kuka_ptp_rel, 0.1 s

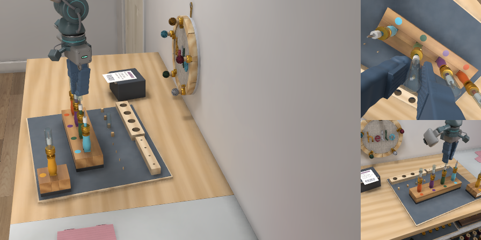R joints -26 26 113 0 41 -5, 472 215 213, 0 0 -100, -52 85 0, 16. Torso joints 249. Base. Camera 625 -1000 822, 11 86 -51, 99 -10 4

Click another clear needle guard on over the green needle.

PTP_REL {A1 0.06, A2 0.46, A3 0.19, A4 0.00, A5 -0.66, A6 -0.06}
GRIP(0.4)
